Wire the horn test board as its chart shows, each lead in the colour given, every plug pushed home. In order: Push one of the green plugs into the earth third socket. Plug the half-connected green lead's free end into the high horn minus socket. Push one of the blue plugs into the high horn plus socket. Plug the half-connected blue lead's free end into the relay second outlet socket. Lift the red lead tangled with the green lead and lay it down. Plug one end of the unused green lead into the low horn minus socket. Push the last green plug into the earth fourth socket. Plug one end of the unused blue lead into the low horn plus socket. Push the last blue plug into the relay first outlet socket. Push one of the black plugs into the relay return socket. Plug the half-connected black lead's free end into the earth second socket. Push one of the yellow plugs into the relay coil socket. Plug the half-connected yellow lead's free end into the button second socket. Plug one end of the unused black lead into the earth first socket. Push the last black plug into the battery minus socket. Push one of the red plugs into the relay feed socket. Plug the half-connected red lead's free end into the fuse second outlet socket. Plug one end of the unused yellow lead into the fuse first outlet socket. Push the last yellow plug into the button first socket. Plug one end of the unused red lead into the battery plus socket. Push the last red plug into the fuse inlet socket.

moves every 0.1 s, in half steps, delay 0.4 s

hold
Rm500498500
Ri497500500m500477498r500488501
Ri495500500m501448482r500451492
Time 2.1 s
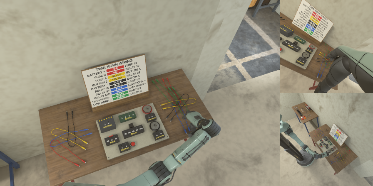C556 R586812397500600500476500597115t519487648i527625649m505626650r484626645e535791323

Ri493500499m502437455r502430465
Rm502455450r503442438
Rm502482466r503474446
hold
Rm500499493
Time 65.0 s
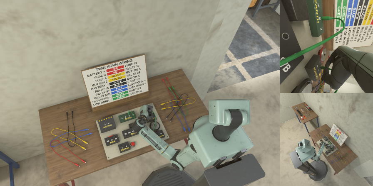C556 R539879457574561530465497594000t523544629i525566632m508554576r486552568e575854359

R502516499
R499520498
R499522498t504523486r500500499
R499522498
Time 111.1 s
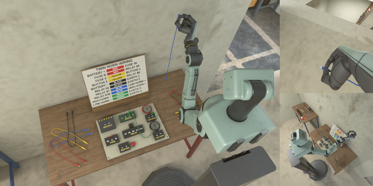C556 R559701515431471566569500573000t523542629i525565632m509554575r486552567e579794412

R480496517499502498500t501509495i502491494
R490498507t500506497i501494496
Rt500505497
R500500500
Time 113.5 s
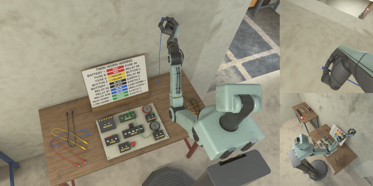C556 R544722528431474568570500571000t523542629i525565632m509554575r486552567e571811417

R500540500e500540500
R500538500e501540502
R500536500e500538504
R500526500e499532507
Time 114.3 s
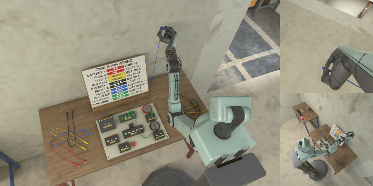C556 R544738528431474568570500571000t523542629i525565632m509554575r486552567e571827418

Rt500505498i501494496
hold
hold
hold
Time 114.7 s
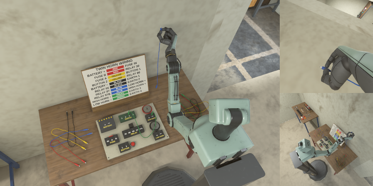C556 R544739528431474568570500571000t523542629i525565632m509554575r486552567e571828419

hold
hold
hold
hold
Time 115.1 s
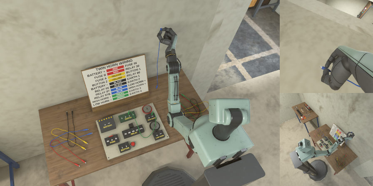C556 R544739528431474568570500571000t523542629i525565631m509554575r486552567e571828419

hold
hold
hold
hold
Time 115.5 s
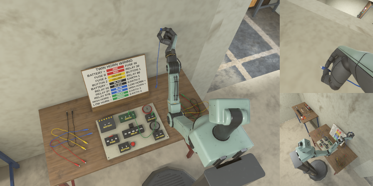C556 R544739528431474568570500571000t523542629i525565631m509554575r486552567e571828419

hold
R503504501500498500500
R508512503499496498500
R515522508495494496500
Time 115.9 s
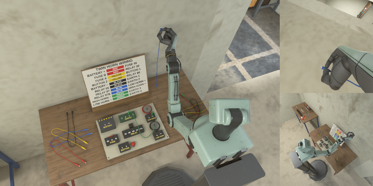C556 R544739528431474568570500571000t523542629i525565631m509554575r486552567e571828419

R520530512495492494500
R526538516495490494500
R532544519494488492500
R539548523494486492500
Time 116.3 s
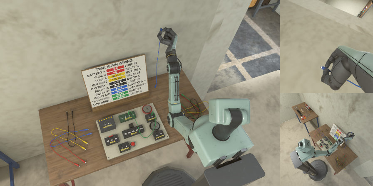C556 R545741528430475567569500572000t523542629i525565631m509554575r486552567e573829418

R545552526494484492500
R550558531494482489500
R555560532494482489500
R558560533495482491500t500506497i502493496
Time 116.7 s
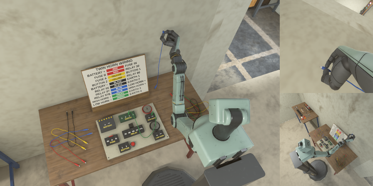C556 R551750532423482562563500578000t523542629i525565631m509554575r486552567e580830417

R559562535495482491500t500507497i502492495
R559566535494482488500t500508496i502491494
R556570534493482486500t500509496i501490494
R555576532493480481500t500510495
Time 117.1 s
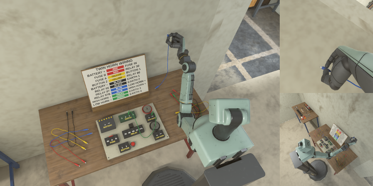C556 R561763538415490552552499585000t523542629i525565631m509554575r486552567e590829418

R554582531492480480500
R553580529493482477500
R551578528493482477500
R543572523495484478500
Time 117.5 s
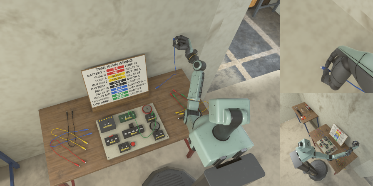C556 R574779545408500539539499592000t523542629i525565631m509554575r486552567e600824422

R536568517496484479500
R529566517496484479500
R522574509496484475500
R512588496495482469500
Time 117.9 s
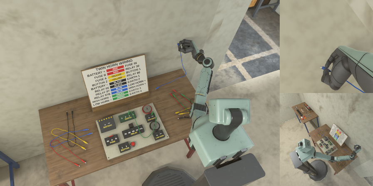C556 R585797551405517525525498597000t522542629i525565631m509554575r486552567e609814429

R496596484495478464500
R483596475499478462500
R473596469500478462500
R469596466501476463500t500509496
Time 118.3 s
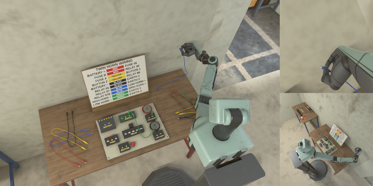C556 R591814553406533512512497599000t522542629i525565631m509554575r486552567e614802436

R466592461503476462500t500510496
R464588456503476462500t500510495i502489493
R455578451506474463500
R447570446508472464500
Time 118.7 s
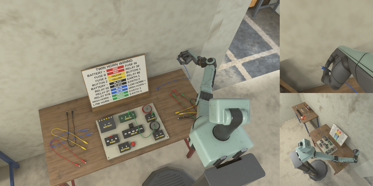C556 R587836546418557496494497600000t522542629i525565631m509554575r486552567e612801437

R442568440509472466500
R440566436509472466500
R440566436512470467500
R441566438515470468500
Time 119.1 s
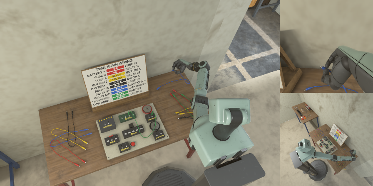C556 R579856536439578485474498596000t522542629i525565631m509554575r486552567e603812432

R442564440516472469500
R445562441515474472500
R451558449513478477500
R461552459511484486500t500509496i502491494
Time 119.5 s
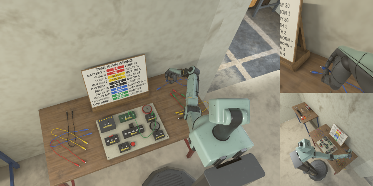C556 R568871522465592483453499588000t522542629i525565631m509554575r486552567e593827421

R472544472505490493500t500508496i502491495
R478538480t500505498i501494497
R484532486500498500500
R487528489
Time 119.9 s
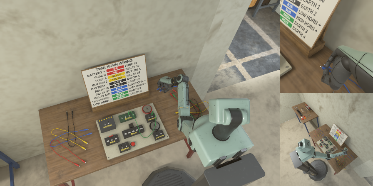C556 R557885510487599490438500578000t522542629i525565631m509554575r486552567e585837409

R489518492i501494496
R493510495
R496506497
hold
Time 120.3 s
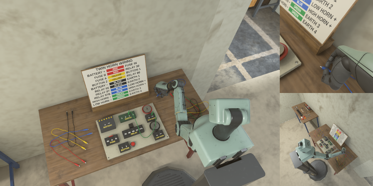C556 R553893506489599491435500576000t522542629i525565632m509554575r486552567e584839405

Rt501506497i502493495
Rt501507497i502492495
Rt501508497i502491495
Rt500509496i501490494
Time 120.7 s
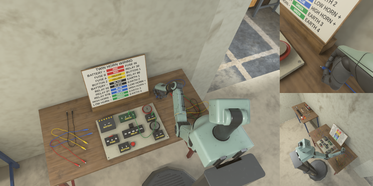C556 R552895505489599491435500576000t522542629i525565631m509554575r486552567e583839405

Rt501508497i501492495
Rt501503499i501497498
Rt501500500i501500500
Rt500499500i500501500
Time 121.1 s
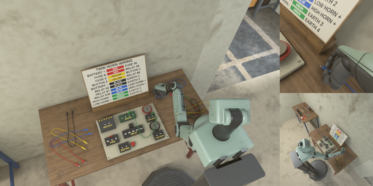C556 R552895505489599491435500576000t522542629i526565631m509554575r486552567e583839405

Rt500498500
Rt500498500i500502500
Rt500497500i500503500
Rt500494500i499509500m500499503r500499503
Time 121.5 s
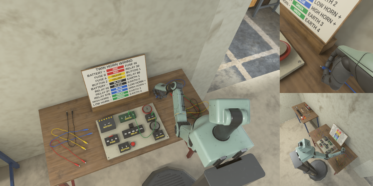C556 R552895505489599491435500576000t522542628i526565631m509554575r486552567e583839405

Rt500493500i498510499m500499507r500499506
Rt500496500m500500507r500499506
Rt500499500m499500507r500499506
Rt500502500m499500506r500498505
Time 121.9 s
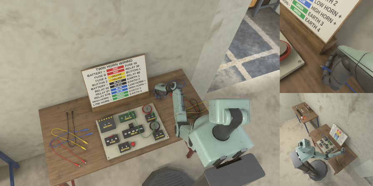C556 R552895505489599490435500576004t522539628i525568631m509554575r486552568e583839405

Rm500499506r500498505
R503498501498500501500m500500502
R504494503496500505500m500500502
R505490504492500511500m500500501
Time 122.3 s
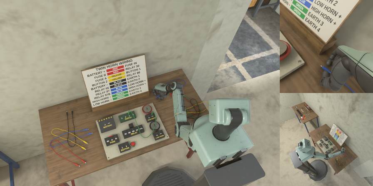C556 R552895505489599491435500576012t522534628i523577630m508553585r486550575e583839405

R508488507488500515500
R511488508484500517500
R512484510482500521500
R512482510482502523500
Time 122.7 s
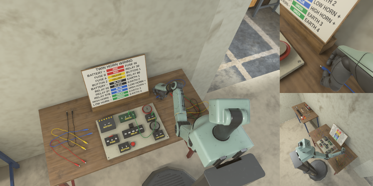C556 R552894505486598488435500576011t522535628i523577630m508553589r486548579e584838407

R511484508485502519500
R506490503489500513500
R504494503493500508500
R501496502
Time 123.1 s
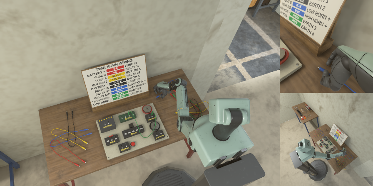C556 R554891507473593476435500576010t522536628i523577630m508553589r486548579e588832416

hold
hold
R498504496500502500500
R496510493500506500500
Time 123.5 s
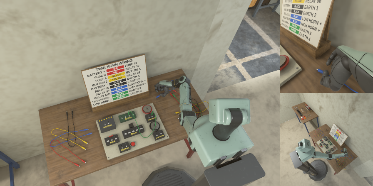C556 R555889507464588470435500576010t522536628i523577630m508553589r486548579e590828420

R494518488500510500500
R494522485500510500500
R496524488500508500500
R497522495
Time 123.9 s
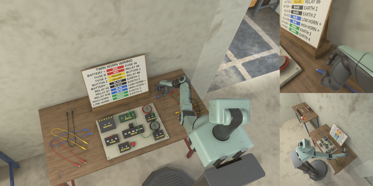C556 R554889507464588470436500577010t522536628i523577630m508553589r486548579e590829418

R498516496
R500510500
hold
R499504498
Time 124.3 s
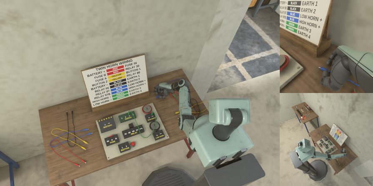C556 R553894505462588473442500581010t522536628i523577630m508553589r486548579e589833413

Rt499500501
hold
hold
R498506501
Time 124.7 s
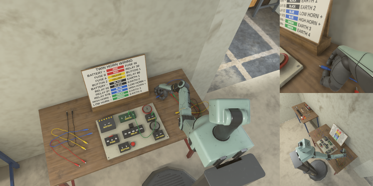C556 R553895504462588473442500581010t523536628i523577630m508553589r486548579e589833414

hold
hold
hold
R499508498t499503500i500497500
Rt499505500i500495500
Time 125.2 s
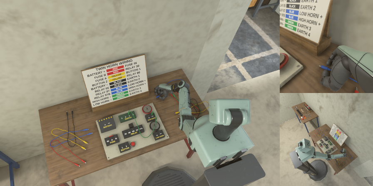C556 R553895505462588473442500581011t523535628i523577630m508553589r486548579e589833414

hold
Ri501495500
Ri501496500
Ri501496500
Rt499502501i500496501
Rt499503501i500496501
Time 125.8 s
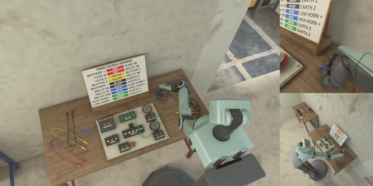C556 R553895504462588473442500581005t523539628i524573630m508553589r486548579e589833414

Rt499504500i500495500
Rt499499500i500498500
Rt499501499i500498498
Rt500504498i501496497m500500497r500500497
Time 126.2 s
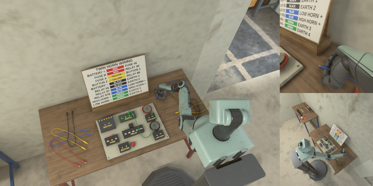C556 R553895504462588473442500581001t523540628i525568631m508553589r486548579e589833414

Rt500505498i501495497m500500496
Rr500500496
R499504498t500505499m500500496r500500497
R499502498m500500496r500500497
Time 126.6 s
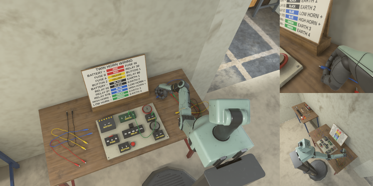C556 R553895505462588473442500581000t523541628i525566630m508553589r486549579e589833414

Rm500500496r500500497
R499500498i501495498m500500496r500501497
R497496499
R498490501i501496498m500500497r500501497
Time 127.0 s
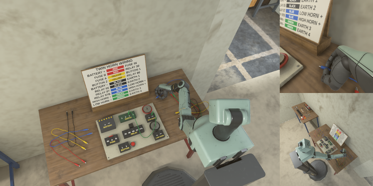C556 R553895504462588473442500581000t523542628i525565630m508553584r487549574e589833413

R501482502t500502499i501497499m500501497r500501497
R502476499i500498499m500501499r500501499
R499472498m500500501r500500501
R500470500m500499503r500500502
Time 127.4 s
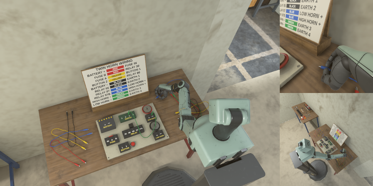C556 R553895504462588473442500581000t523542628i525565630m508553579r486550571e589833413

R500472500
R500480500498500501500
R500488500
hold
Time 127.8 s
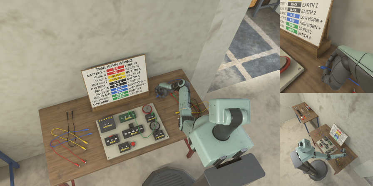C556 R553889504462589473442500581000t523542628i525566631m508553578r486550570e589834412

hold
hold
R494490497503502496500t500503499i500496498
R487478493507502492500i501496498m500501499r500500499
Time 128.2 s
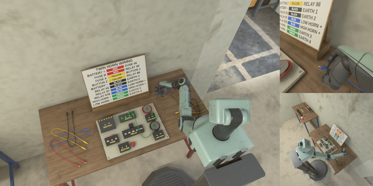C556 R553886504462588472442500581000t523542628i525566631m508553580r486550571e589834412

R477462487511504486500t501505499i501495498m500501498r500501498
R471450483515506481500t501506498i501494497m500501497
R467444479516508478500t501507497r500501498
R466440473517508476500t501508497i502492496m500500498
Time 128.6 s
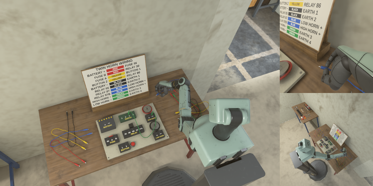C556 R552883504464590475442500582000t523542628i525565631m508553580r486550571e588836410

R463440467517508473500t501509496i502491495
R458446454520510469500
R454454438523512466500t501510495i501490494
R454470420522512464500
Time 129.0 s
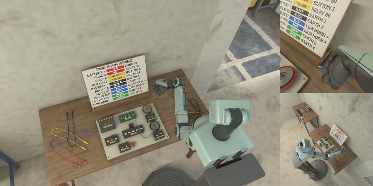C556 R546872500478597488447499585000t523542628i525565631m508554577r486552568e582841401

R458484409519510463500
R465494410517510464500
R471502414517510464500
R479512416516510462500
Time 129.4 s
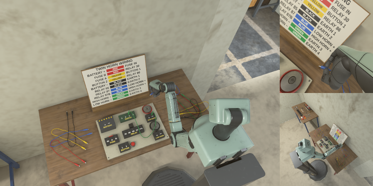C556 R538862487503600506455496589000t523543628i525565631m508554576r486552568e574847387

R486522417516510462500
R494532427515510463500
R498538440510508468500
R501542459508504476500
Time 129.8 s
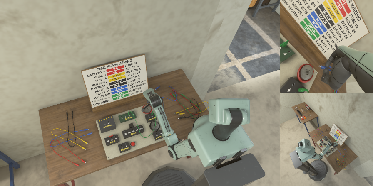C556 R533861469530594519461494592000t523543628i525565631m508554576r486552568e572852370

R501540477504502487500
R502536490501502493500
R501530497
R500522500t501507497i501493496r500500499
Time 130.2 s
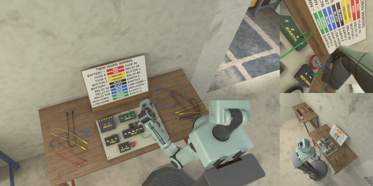C556 R533868456552582525465493593000t523543628i525565631m508554576r486552568e576853360

R500514500t501505498i501495498
R500508500
hold
hold
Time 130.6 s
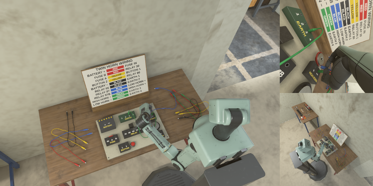C556 R533874454555580525466494594000t523543628i525565631m508554576r486552568e577854358

hold
hold
hold
hold
